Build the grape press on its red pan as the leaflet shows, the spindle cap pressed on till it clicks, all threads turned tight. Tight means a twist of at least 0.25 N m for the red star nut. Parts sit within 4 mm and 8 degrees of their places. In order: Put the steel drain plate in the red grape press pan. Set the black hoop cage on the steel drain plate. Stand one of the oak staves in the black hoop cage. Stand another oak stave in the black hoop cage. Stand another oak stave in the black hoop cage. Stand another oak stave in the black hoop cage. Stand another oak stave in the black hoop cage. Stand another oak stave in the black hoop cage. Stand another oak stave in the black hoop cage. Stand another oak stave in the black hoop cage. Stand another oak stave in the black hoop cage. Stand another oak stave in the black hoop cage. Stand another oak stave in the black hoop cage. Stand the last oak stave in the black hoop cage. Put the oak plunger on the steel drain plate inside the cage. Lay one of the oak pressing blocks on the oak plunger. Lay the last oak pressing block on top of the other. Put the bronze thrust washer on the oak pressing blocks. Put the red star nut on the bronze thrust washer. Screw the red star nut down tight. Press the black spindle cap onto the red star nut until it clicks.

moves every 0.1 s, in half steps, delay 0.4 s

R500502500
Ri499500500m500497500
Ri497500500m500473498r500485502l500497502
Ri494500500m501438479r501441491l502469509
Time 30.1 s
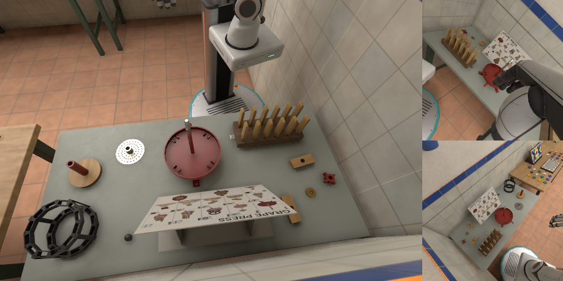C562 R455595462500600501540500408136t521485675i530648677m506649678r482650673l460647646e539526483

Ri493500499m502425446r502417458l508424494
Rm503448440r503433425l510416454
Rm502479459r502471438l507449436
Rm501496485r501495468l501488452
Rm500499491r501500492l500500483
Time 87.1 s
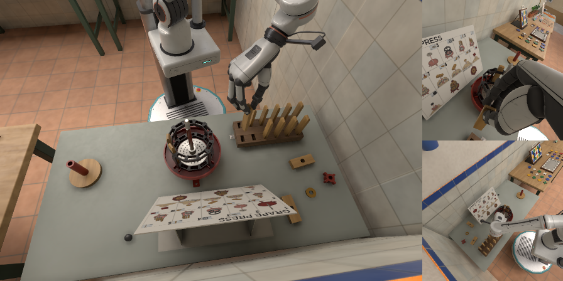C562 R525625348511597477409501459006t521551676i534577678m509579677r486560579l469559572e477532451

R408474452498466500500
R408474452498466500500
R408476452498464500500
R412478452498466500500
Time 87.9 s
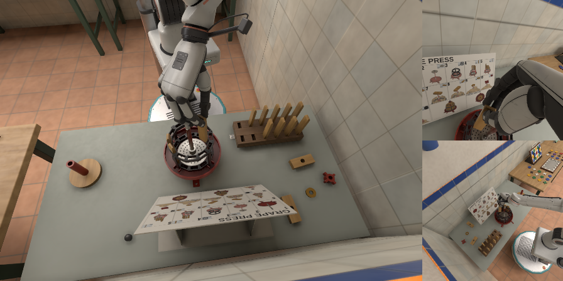C562 R487614329522597487444502417006t521551676i534577678m509579677r486560579l469559572e459527463

R473508485498492500500
R490506496
R498502500498500502500
hold
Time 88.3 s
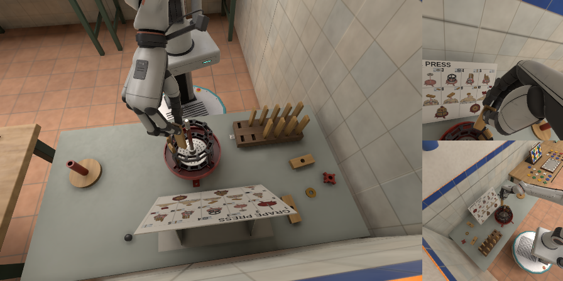C562 R473612321524597490460501408006t521551676i534577678m509579677r485560579l469559572e457527459

hold
R502520502498504500500
R504542504496508498500
R504554504496508498500
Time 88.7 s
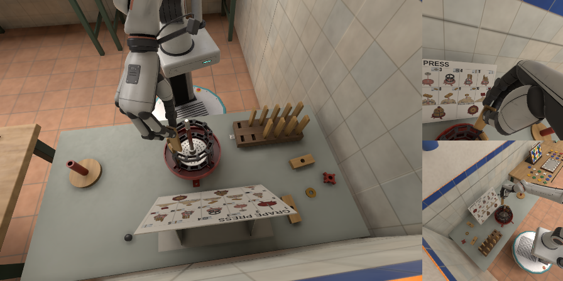C562 R472612320524597490462500408006t521551676i534577678m509579677r485560579l469559572e457527459

R502548502
R500546502
R500548502
R500562500
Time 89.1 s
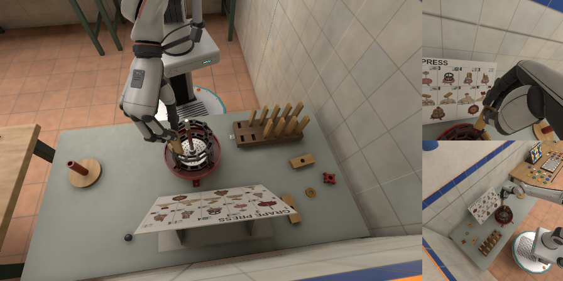C562 R472619320524596487458498409006t521551676i534577678m509579677r485560579l469559572e457527458

R500582500
R498590500
R498582502
R500568502
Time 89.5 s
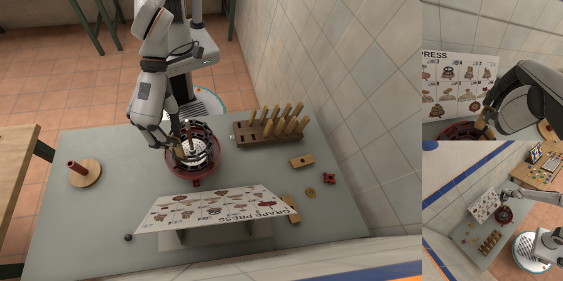C562 R472630320524596487458498409006t521551676i534577678m509579677r485560579l469559572e458528454

R500554502
R498534502
hold
hold
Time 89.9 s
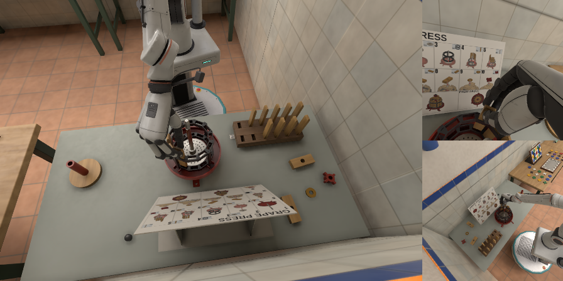C562 R472648320524596487458498409006t521551676i534577678m509579677r485560579l469559572e459530446

hold
R500502500t503522492i497488495m499490495r500501500
Rt501509497i499495498m500496498
Rt500499500i500501500m500501500r500499500
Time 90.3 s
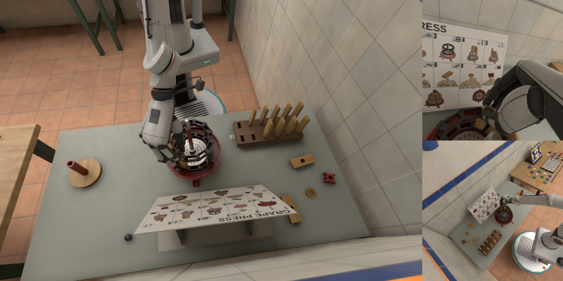C562 R472652320524596487458498409006t521551676i534577678m509579677r485560579l469559572e459531443

Rt500499500i500501500m500501500r500499500
Rt500499500i500502500m500502500
Rt500498500i500502500m500502500
Rt500496500i500505500m500505500l500500501
Rt500493500i500509500m500508500r500497504l500499502
Rt500496500r500498508l501497508
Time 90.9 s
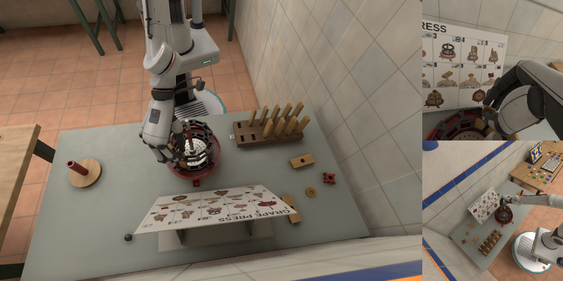C562 R472652320524596487458498409011t521549676i534580678m509581678r486559580l469559572e459531443

R502502502l501498505
Rr500500504l501498507
Rr500500503l501499506
R500502500r500500503l501499504
Rr500500503l501500502
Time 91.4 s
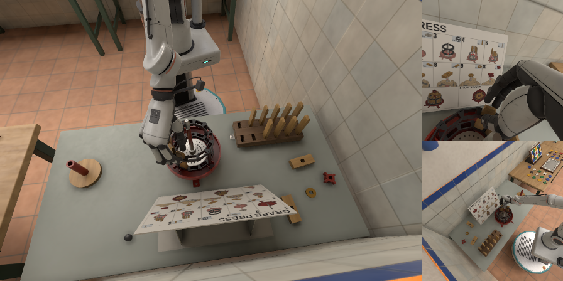C562 R472652320524596487458498409025t521543676i534589678m509589678r486557586l469557577e459531443

R500488500r500500503
R500464500r500500503l500500501
R502434502
R508414504500502500500
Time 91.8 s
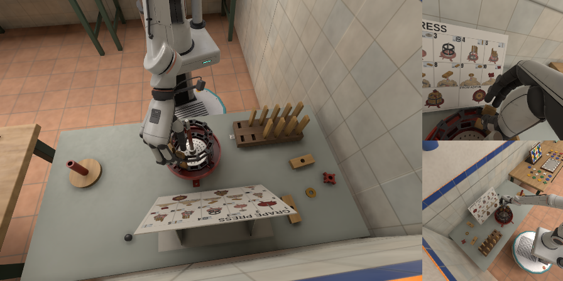C562 R473652320524596487458498409025t521543676i534589678m509590678r486557590l470555583e459531443

R524408509500506500500
R543420518502514500500
R565454529504520500500
R584490536502526500500
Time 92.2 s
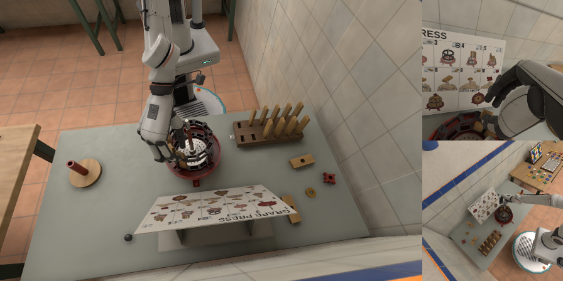C562 R473642320524596486457498410025t521543676i534589678m509590678r486557593l469555585e458529451

R594520540502530502500
R596534547502532502500
R592538552502532500500
R589542558502532500500
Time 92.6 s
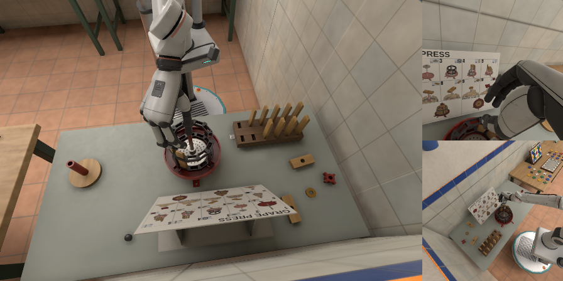C562 R483627325522596484447498415025t521543676i534589678m509590678r486557593l469555585e460528458

R587542564502532500500
R583542568502532498500
R579542572502532498500
R575542574502532500500
